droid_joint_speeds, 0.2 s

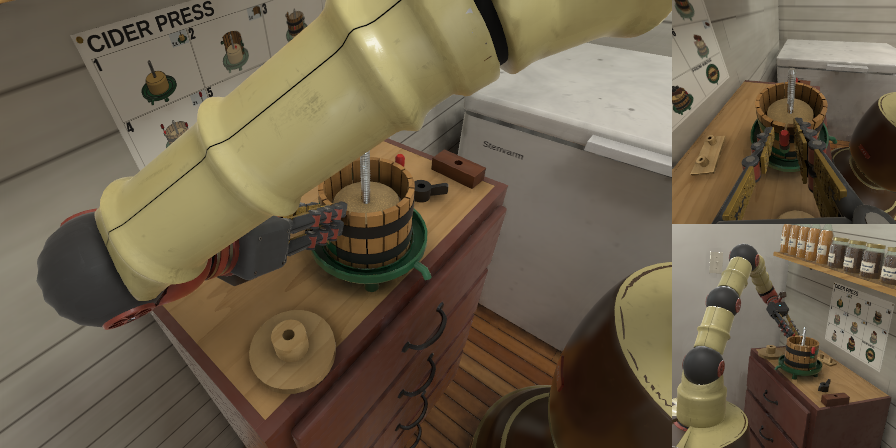R joints -29 37 6 79 -42 102 -44, 593 103 151, -17 -85 -50, -98 17 4, 30. Torso joints 73. Camera 405 435 493, 33 -65 -69, -92 -39 -7

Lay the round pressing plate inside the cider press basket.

[-0.07, 0.01, -0.08, -0.13, -0.02, 0.17, -0.12, 0.49, 0.000]
